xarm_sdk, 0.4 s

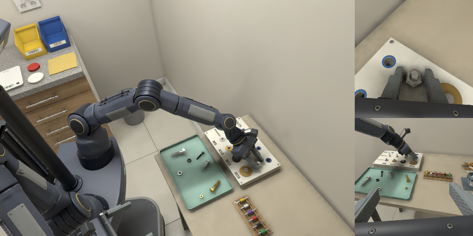R 296 -270 263, 80 49 -34, 54 -84 6, 110. L 738 -6 46, 53 -45 -72, -65 -76 0, 33. Base. Camera 471 -577 1023, -3 66 -75, 99 -8 -11
right.set_servo_cartesian([296.4, -269.9, 262.7, 169.8, -69.7, 42.6])
right.set_gripper_position(850)
left.set_servo_cartesian([737.6, -5.6, 45.5, 179.9, -43.8, -40.3])
left.set_gripper_position(255)
base.move(0.0, 0.0, 0.0)

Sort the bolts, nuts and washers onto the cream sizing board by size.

right.set_servo_cartesian([296.4, -269.8, 262.8, 169.5, -69.7, 42.8])
left.set_servo_cartesian([717.4, -14.0, 73.1, 179.9, -43.7, -42.3])
left.set_gripper_position(240)
base.move(0.1, -0.1, 0.0)
